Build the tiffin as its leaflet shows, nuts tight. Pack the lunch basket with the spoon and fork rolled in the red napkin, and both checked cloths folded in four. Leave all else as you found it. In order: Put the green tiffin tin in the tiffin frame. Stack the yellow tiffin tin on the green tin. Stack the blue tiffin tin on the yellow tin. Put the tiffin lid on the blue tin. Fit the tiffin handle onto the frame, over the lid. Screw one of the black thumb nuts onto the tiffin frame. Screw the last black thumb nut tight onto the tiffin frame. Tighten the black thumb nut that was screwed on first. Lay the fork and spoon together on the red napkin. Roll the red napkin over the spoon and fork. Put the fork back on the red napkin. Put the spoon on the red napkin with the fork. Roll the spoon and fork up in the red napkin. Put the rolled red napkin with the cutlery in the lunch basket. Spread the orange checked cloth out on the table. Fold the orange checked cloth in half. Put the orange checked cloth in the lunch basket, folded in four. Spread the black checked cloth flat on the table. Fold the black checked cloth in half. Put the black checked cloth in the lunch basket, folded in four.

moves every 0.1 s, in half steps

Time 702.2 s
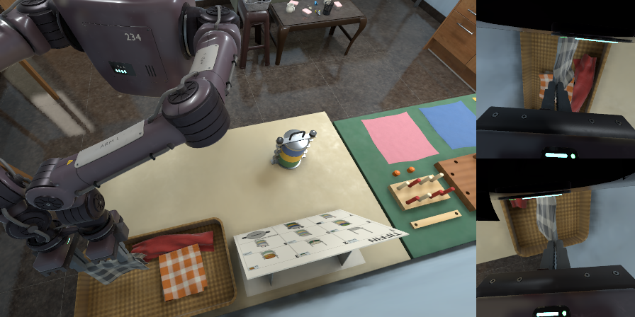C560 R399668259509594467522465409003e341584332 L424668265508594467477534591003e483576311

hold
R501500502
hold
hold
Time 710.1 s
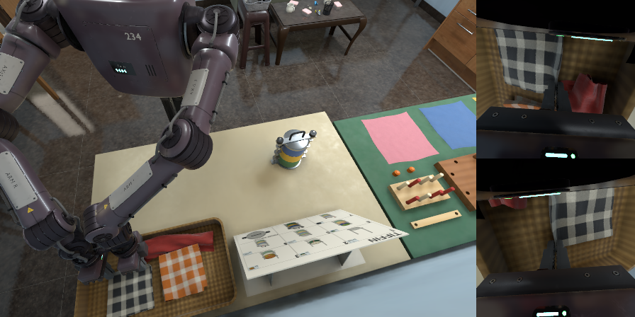C560 R397711256507595470522469408003e353607330 L422711262507595470478531592003e472605314

R499488507 L502490508
R497476513500500500507 L501478511500500500512
R498464514500500500500 L500466513
R499462516 L499460516
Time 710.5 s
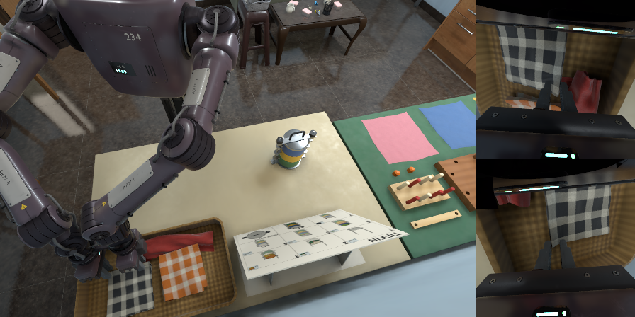C560 R396706258507595470522469408014e350605331 L422707264507595470478531592015e474602313

R499460516 L497460517e504474494
R498456514500500500540 L500458518500500500540
R496444515503500501540e487466500 L503444516502500499540
R496430515505500502532 L506428517503500501531
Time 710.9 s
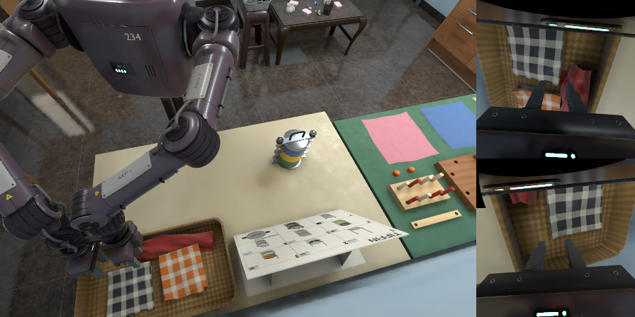C560 R396696261507595470522470407043e345599332 L421697267507595470478531593044e478595312

R496422515505500502500 L509422518505500502500
R496422515 L511422517
R494422514504500500500 L509422518504500500500
R495428513505500502500 L506428517504500500500
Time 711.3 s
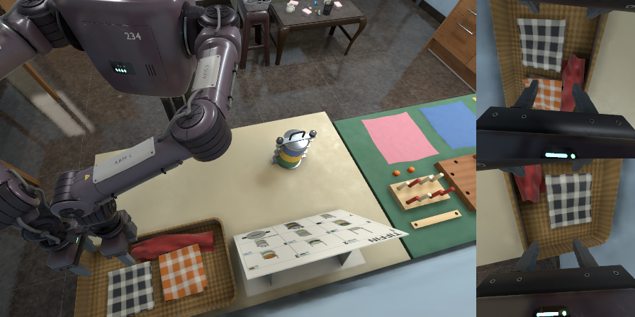C560 R394679264507596473522473406060e340590333 L423679271506596473478528593060e484586310

R498456510 L505456511
hold
R501500502
hold
